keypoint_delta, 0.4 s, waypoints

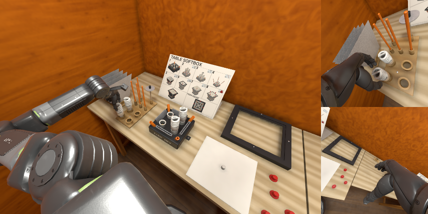R 456 184 -5, 0 100 0, 72 0 69, 96, tips 15 -12 123, 21 106 124, 4 106 125, -13 107 122, -28 104 102. L -260 478 525, 0 100 0, 14 0 -99, 54, tips 15 -12 125, 23 -81 125, 6 -81 125, -10 -41 66, -22 -39 59. Base. Head 46 42. Camera 1397, -2 69 72, 100 2 0

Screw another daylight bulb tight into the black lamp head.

R500500500 L501510500501500504502500495t500500500i500501500m500501500r500500500l500500499 B500500500
